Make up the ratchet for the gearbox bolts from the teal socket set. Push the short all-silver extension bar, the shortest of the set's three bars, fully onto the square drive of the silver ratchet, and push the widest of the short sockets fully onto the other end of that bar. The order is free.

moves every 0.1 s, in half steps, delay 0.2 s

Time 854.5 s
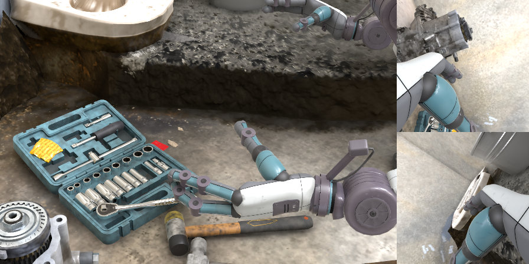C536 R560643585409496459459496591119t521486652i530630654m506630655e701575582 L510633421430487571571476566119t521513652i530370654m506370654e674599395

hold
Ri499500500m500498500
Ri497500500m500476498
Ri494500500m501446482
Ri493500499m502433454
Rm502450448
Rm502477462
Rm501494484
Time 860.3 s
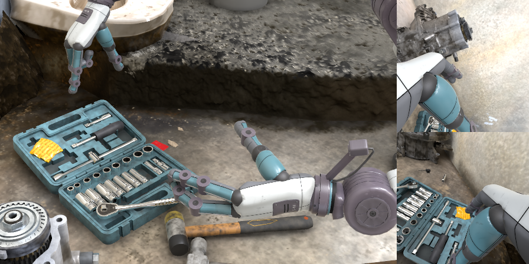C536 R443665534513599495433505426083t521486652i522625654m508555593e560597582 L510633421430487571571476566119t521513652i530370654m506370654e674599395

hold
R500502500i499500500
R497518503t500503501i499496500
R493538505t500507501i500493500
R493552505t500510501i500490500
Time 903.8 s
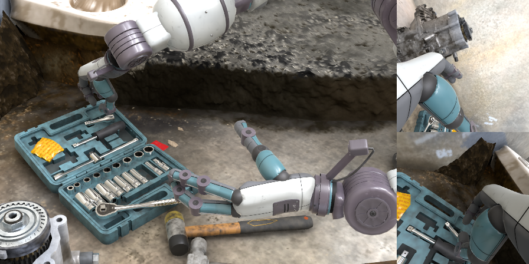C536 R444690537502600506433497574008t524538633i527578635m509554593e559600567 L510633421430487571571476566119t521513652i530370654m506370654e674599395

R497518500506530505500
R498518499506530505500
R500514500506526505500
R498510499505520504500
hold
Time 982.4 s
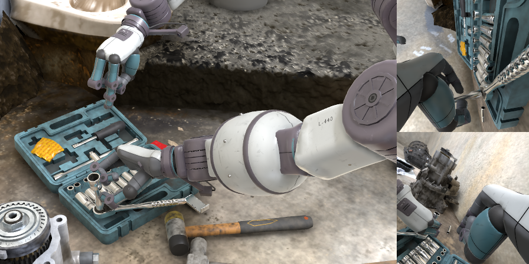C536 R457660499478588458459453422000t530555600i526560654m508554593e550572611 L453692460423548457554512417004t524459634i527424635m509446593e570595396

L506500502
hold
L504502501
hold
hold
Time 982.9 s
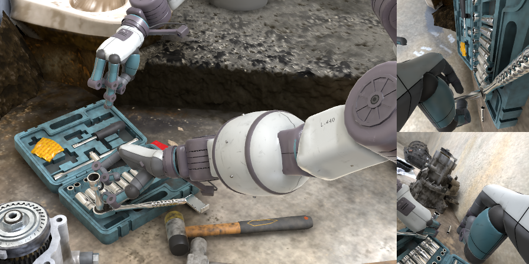C536 R457660499478588458459453422000t530555600i526560654m508554593e550572611 L454692460423548457554512417004t524459634i527424635m509445593e571596396

hold
L518496510e504498493
L538490520e513500487
L552480525e525502479
L559472522e530502470
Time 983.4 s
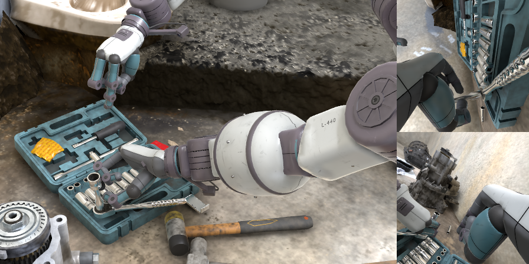C536 R457660499478588458459453422000t530555600i526560654m508554593e550572611 L455691461424548457554512417004t524459634i527424635m509445593e571596395

L559464520e531500466
L556460517e529496467
L554460516e527496470
L551462513e524496473
L541470513e519498480
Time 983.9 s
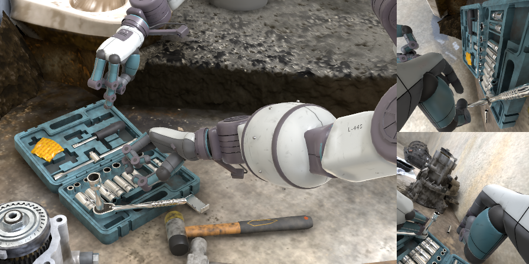C536 R457660499478588458459453422000t530555600i526560654m508554593e550572611 L471683467424548457554512417004t524459634i527424635m509445593e578595387

L529480508e513498487
L515490504
L504496501
hold
hold
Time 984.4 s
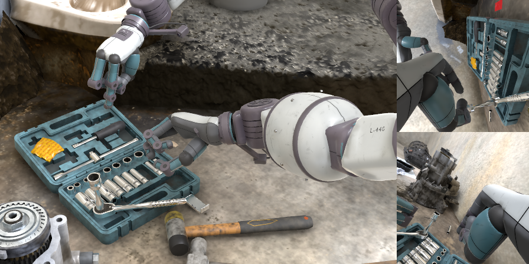C536 R457660499478588458459453422000t530555600i526560654m508554593e550572611 L480676469424548457554512417004t524459634i527424635m509445593e583595382

R511492514 L511482493t500502499i500498500
R523482529 L521464486t500505500i499495500
R531474541 L529454480t500508500i499492500
R534472543 L531452478t500511502i498490500
R536474545 L532450477t500512502i498489500e515474456
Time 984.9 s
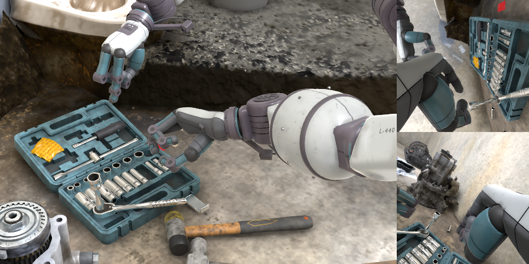C536 R460657503478588458458453422000t530555600i526560654m508554593e552570615 L484671467423548457554512417008t524462633i526421635m509445594e585593379

R533474542 L531450478t500511502i498490502e513474459
R526478534 L527458483t500506500e514480467
R518484525 L520470488t500503500e512486476
R510492513 L511484493i500499500
hold
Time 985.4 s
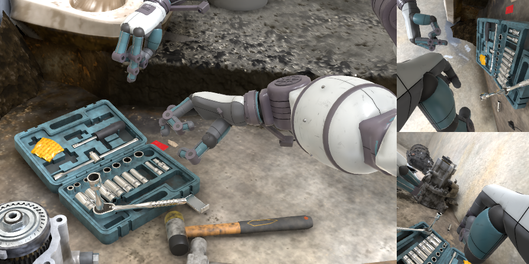C536 R468650514478588458459453422000t530555600i526560654m508554593e560564627 L492659462423548457554512417030t524477635i524407637m509445594e589587368

R500500500
R500500500
Ri500501500
Rt500500509i499510503m500500505
Rt497491534i497533505m499502524
Rt494462552i501554503m498527550
Rt493440543i503558498m497566554
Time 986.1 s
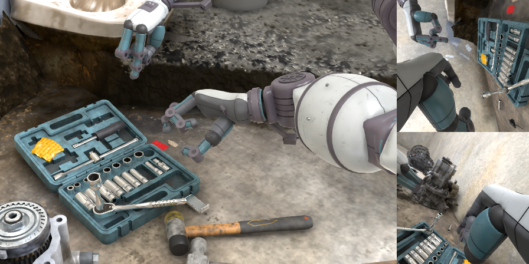C536 R469650515478588458459453422000t530554601i526561654m508554594e561563629 L492657461423548457554512417031t524477635i524407637m509445594e590586366

Rt495441520i505541495m499565536
Rt498466502i504523495m500546512
Rt499485498m500523501
Rt499494499m500511500
hold
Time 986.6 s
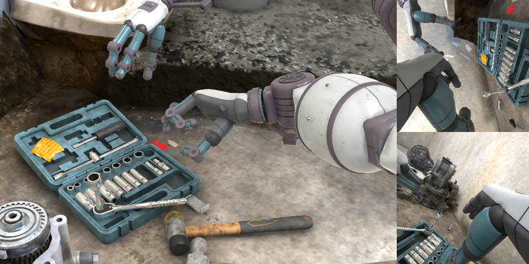C536 R469650515478588458459453422109t522492653i528623655m506619655e561563629 L492657461423548457554512417031t524477635i524407637m509445594e590586366

hold
hold
hold
hold
hold
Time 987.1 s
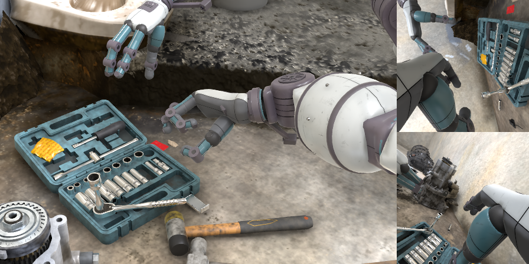C536 R469650515478588458459453422119t521486652i529629654m506630655e561563629 L492657461423548457554512417031t524477635i524407637m509445594e590586366

hold
hold
hold
hold
hold
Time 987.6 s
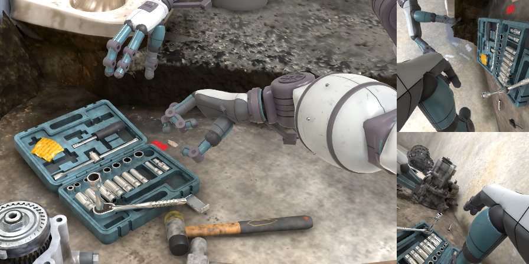C536 R469650515478588458459453422119t521486652i529629654m506630655e561563629 L492657461423548457554512417031t524477635i524407637m509445594e590586366

hold
hold
hold
hold
hold
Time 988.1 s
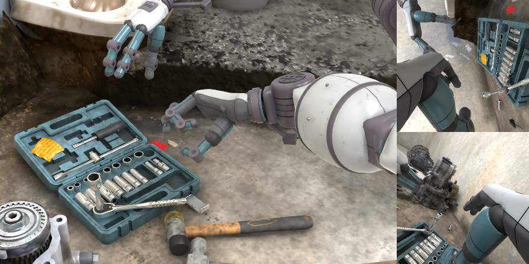C536 R469650515478588458459453422119t521486652i529629654m506630655e561563629 L492657461423548457554512417031t524477635i524407637m509445594e590586366

done
